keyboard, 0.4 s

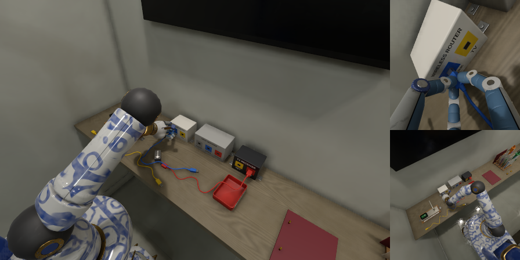R -115 651 741, 45 65 62, -36 76 -53, 5, tips 0 -5 143, 13 6 145, -12 5 146. Base. Camera 705, 2 65 76, 100 -2 0

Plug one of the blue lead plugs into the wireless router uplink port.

> d5 f2 w7 z8
